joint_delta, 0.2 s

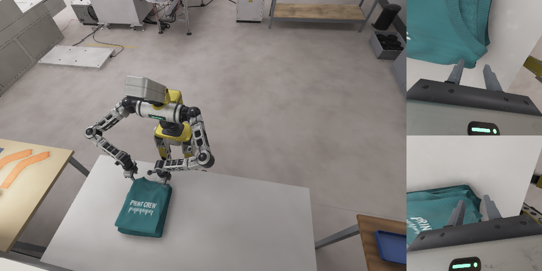R joints 72 41 -93 111 -112 79 150, 396 -135 103, 7 1 -100, -97 -21 -7, 44. L joints 84 33 -108 111 -107 72 -6, 384 100 103, 7 0 -100, -100 -3 -7, 44. Torso joints 483. Base. Camera 834 565 1391, -55 -21 -81, -27 96 -6

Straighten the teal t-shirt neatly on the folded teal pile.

R517504514511522521499500 L519506514510523518495500
